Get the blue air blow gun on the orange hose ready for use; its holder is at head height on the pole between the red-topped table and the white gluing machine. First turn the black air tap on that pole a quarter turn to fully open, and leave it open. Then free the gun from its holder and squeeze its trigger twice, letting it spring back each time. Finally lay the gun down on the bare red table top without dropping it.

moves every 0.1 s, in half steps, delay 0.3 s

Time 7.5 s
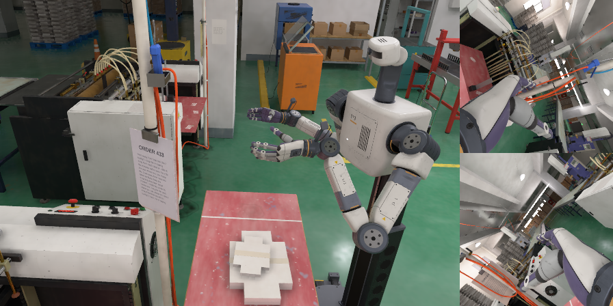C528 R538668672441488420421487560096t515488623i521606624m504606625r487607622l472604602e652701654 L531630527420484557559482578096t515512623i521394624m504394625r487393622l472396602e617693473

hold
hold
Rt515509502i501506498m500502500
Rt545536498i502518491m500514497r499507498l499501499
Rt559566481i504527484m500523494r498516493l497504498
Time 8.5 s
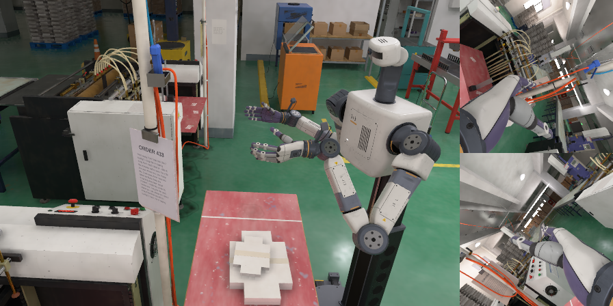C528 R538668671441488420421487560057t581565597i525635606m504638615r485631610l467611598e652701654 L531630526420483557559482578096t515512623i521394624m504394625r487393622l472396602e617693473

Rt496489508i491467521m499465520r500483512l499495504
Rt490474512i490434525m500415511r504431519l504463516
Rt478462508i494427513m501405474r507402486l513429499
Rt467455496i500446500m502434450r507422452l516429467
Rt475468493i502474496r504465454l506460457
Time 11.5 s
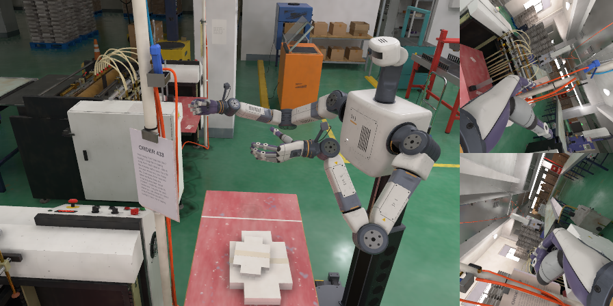C528 R460636622463472412407508537000t521544580i518548625m506544574r490540566l478539560e576674675 L531630526419483557559482578096t515512623i521394624m504394625r487393622l472396602e617693473

R458430420516502513500e435460444
R461426420516504513500
R464424417517506514500
R466422418518508515500
R468422421520510517500
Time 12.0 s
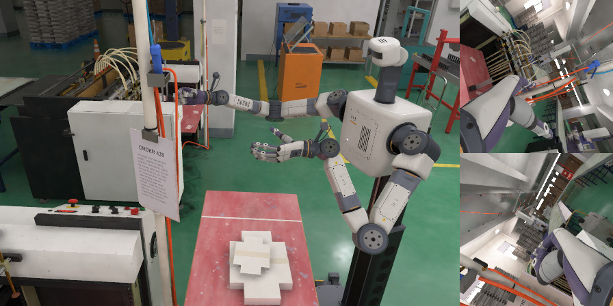C528 R446617599465481408407494537000t521544580i518548625m506544574r490540566l478539560e557660666 L531630526420483557559482578096t515512623i521394624m504394625r487393622l472396602e617693473

R470418422519512518500
R473416425519514521500
R477416427519514521500
R478418428517514523500
R478422434517514523500
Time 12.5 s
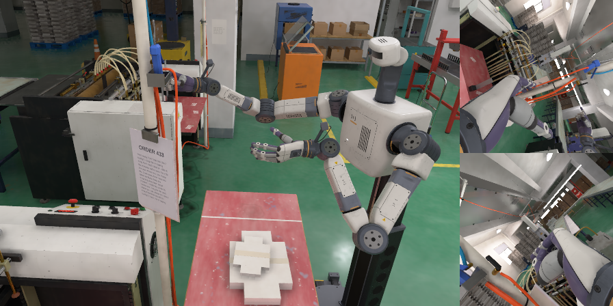C528 R437596578460491409413473541000t521544580i518548625m506544574r490540566l478539560e543651644 L531630526420483557559482578096t515512623i521394624m504394625r487393622l472396602e617693473

R484436448514512517500
R490454465509510511500
R494478483504506507500
hold
R497500503
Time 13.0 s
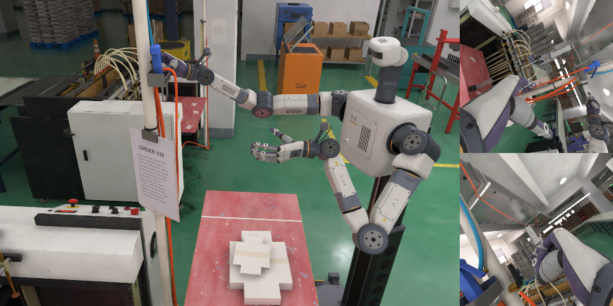C528 R432576561451496413425451545000t521544580i518548625m506544574r490540566l478539560e537635623 L531630526420483557559482578096t515512623i521394624m504394625r487393622l472396602e617693473

hold
R500500497
R494506480
R486514460
R481516448499500499500
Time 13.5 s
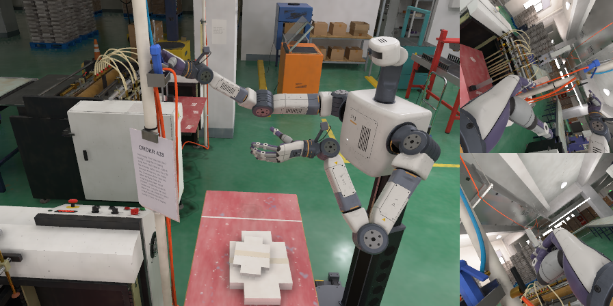C528 R431575560449496414427449545000t521544580i518548625m506544574r490540566l478539560e536633620 L531630527420483557559482578096t515512623i521394624m504394625r487393622l472396602e617693473

R481514445
R486510452
R493504462
R507498473
R520494480
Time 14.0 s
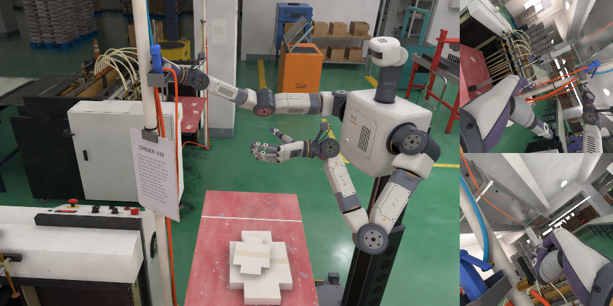C528 R428578550450496414426450545000t521544580i518548625m506544574r490540566l478539560e537629611 L531630526420483557559482578096t515512623i521394624m504394625r487393622l472396602e617693473

R525494489
R531494491
R532496496
R535500496i500498499
R537506497
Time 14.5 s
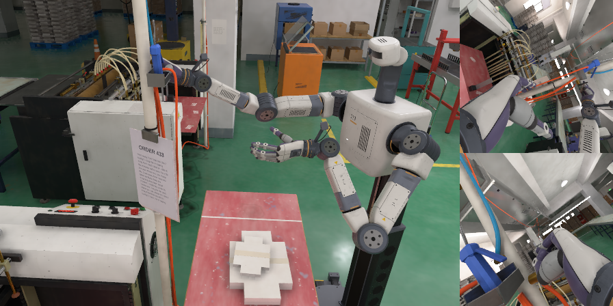C528 R431577544449496414426450546000t521544580i517549625m506544574r490540566l478539560e538631604 L531630527420484557559482578096t515512623i521394624m504394625r487393622l472396602e617693473

R535512496i500497499e503542503
R531518497i499500500
R525522497
R520524497
R513524499i500497499
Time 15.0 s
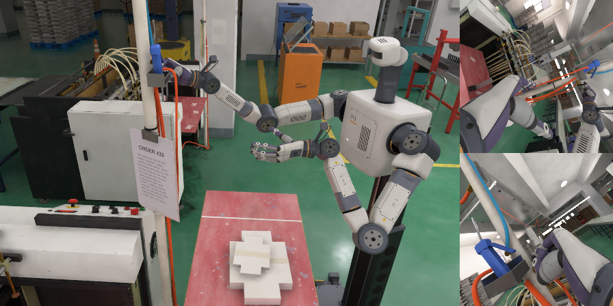C528 R439579543449496414426450546000t521544580i517548624m506544574r490540566l478539560e539644603 L531630527420484557559482578096t515512623i521394624m504394625r487393622l472396602e617693473

R507522499i500496499
R504518499
R501514501
Ri501495498
Ri501494498
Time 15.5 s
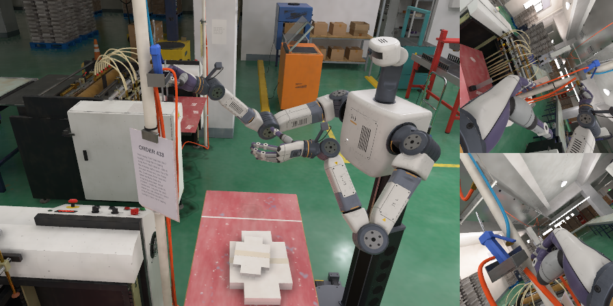C528 R443584543449496414427450546000t521544580i517549625m506544574r490540566l478539560e541652603 L531630526420483557559482578096t515512623i521394624m504394625r487393622l472396602e617693473

hold
R497508503 L499498499r500501500
R500496514i501493498 L493486484499494501500
R507482532 L486472466497488506500r500502500l500501501
R517476565503500503500i501494498 L478454448494484511500t500495501i500502501m500501500
R529480585506500506500i500499499 L474440432493478513500t500497501i500503501m500503500r500502500l500502501e479470479
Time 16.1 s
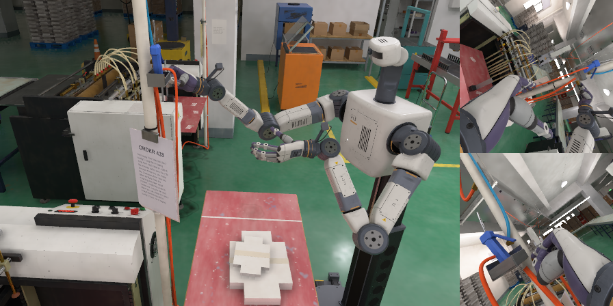C528 R444584543450495414427450546000t521544580i517550625m506544574r490540566l478539560e541653604 L531629526419483557559482579096t515512623i521394624m504394625r487394622l472396602e617693473

R537510576513498513500i499503501 L475432425493474513500e474464478
R543542553521494521500i500502501 L477432418494474514500t500499500i500502500m500503500r500502500l500501501e477464480
R544562538526492528500 L478432414494474514500m500502500e480466480
R544566532527492530500i500502501 L484434414494472514500t500498500i500502500m500503500r500503500e480466483
R544568532528492528500 L490434414496472513500r500502500l500502501e481466482
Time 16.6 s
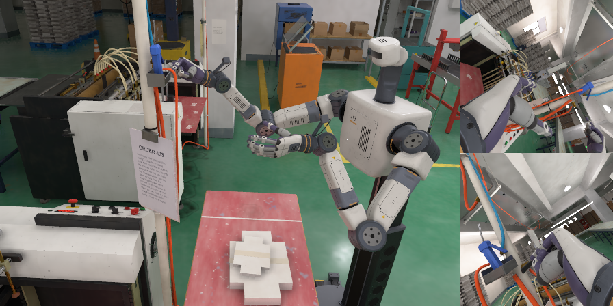C528 R449582558450498414429444543000t521544580i518545623m506544574r490540566l478539560e540656619 L525617511413478544547491588096t515509624i521397625m504396625r488396622l472398603e612687469

R544566532527492527500 L495434414497474511500t500498500i500502500m500503500r500503500l500502501e484464482
R547564527526492528500 L499434412497474509500i500502500e486464483
R550566518526492528500 L502438412499472510500t500497500i500503500m500503500r500503500l500501500e486464483
R552566507527494527500 L508440409500472508500t500494501i500503501m500501500e489464480
R557566497527494527500 L511442407501472507500t500497500i500502500m500503500r500502500e491464480
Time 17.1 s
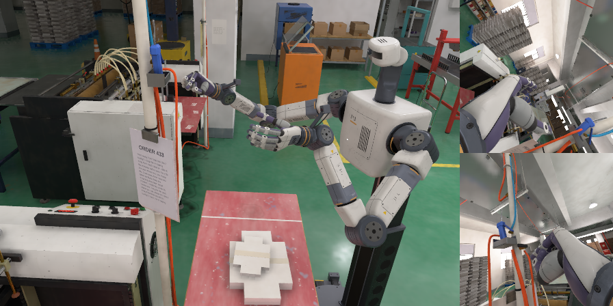C528 R462601568454509411446418520000t521544580i518547624m506544574r490540566l478539560e548661649 L521596484408468521523500597091t515506624i521400625m504400625r488400622l472402606e607677463

R562566480527492527500 L514444407501474507500t500495501i500503500m500501500l499498499e494464480
R568566466526492528500 L518448405503474506500t500499500m500503500r500503500l499499500e496466482
R569560450524494527500 L522452407504474504500t500496500e497466480
R569554439523494522500 L525454404504472504500t500499499i500502500m500504500r500503500l499500500e500466480
R567550429520494520500 L526458402506474503500t500496500i500503500m500502500r500502500e501468482
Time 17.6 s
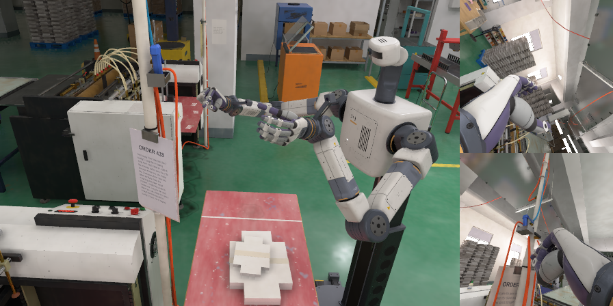C528 R476617568456518412465406498000t521544580i518547624m506544574r490540566l478539560e558660666 L523582462407462501500501600082t515501625i521404626m504403625r488403621l473406607e605668458

R566546422519494518500 L530462401507474501500t500499500i500503500m500503500r500503500l500502501e503466480
R565542418517496517500 L533468401508474500500t500495500i500502500e504464479
R563540419517496517500 L536472401511474500500t499499500i500503500m500503500r500504500l501503501e506466480
R563540419517496517500 L535476402513476499500t500496500m500501500e506468483
R565540418516496515500 L533482409511478497500t499500500i500502500m500503500e507470484
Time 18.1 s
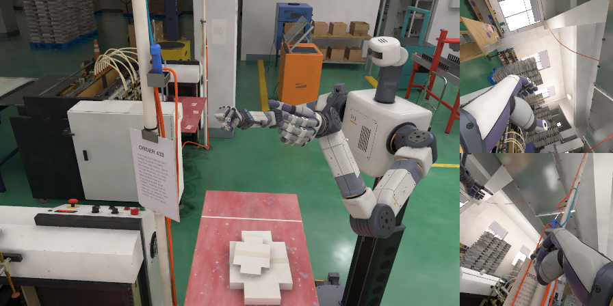C528 R496633549455527415487404476000t521544580i518547624m506544574r490540566l478539560e560668663 L530569432412460475474495597074t516497625i521409625m504408625r488407621l472406608e605658453

R563540419516496515500 L526488428508484497500t500496500i500501500m500501500
R565540418516496515500 L521492448507488499500t500501500m500502500
R563538419516496515500 L510498473
R565540418517496517500 L503500491
R563540419517496517500
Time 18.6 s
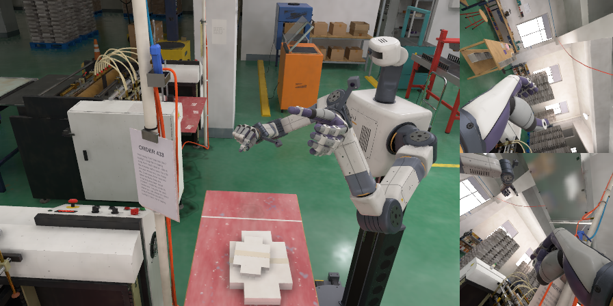C528 R513644527453533418503408461000t521544580i518547624m506544574r490540566l478539560e559677651 L539564408418465455457487589067t515493625i521411625m504410625r488411621l473409608e607650448

R562540420516496515500
R559538423516496515500
R558536428514496514500e494508441
R546528442511496511500
R531518460509498508500
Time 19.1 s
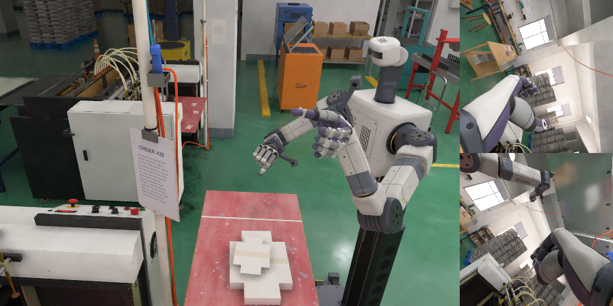C528 R529655505451538422517416449000t521544580i518547624m506544574r490540566l478539560e557684634 L539564406418466453455486588068t515494625i521411625m504411625r488411621l473409608e607649448

R517510480
hold
R500502500
hold
R500500500
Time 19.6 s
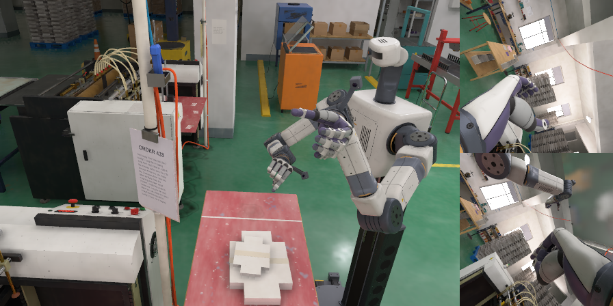C528 R538661494449540424525422443000t521544580i518547624m506544574r490540566l478539560e557686623 L539564406418466453455486588068t515494625i521411625m504411625r488411621l473409608e607649448

B499498493
B497493481
B494486466
B492479453
B492474442
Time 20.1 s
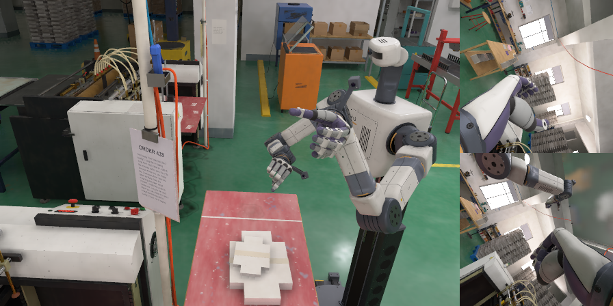C528 R538661494448540424524422442000t521544580i518547624m506544574r490540566l478539560e557686624 L539564407418466454456486589068t515494625i521411625m504411625r488411621l473409608e606649448

B491470433
B492468428
B494467428
B495468429
B498471434
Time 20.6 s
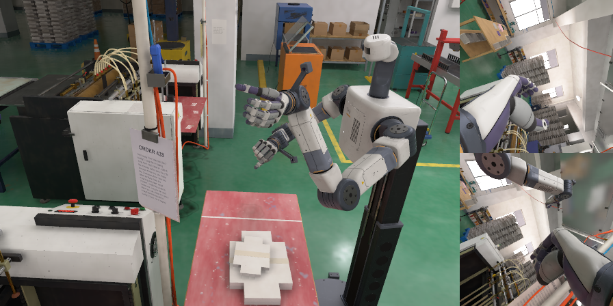C528 R525661536434540437512422439000t521544580i518547624m506544574r490540566l478539560e569686654 L506564450410466472475487596068t515494625i521411625m504411625r488411621l473409608e585649472

B500475443
B500479453
B501484465
B501491480
hold
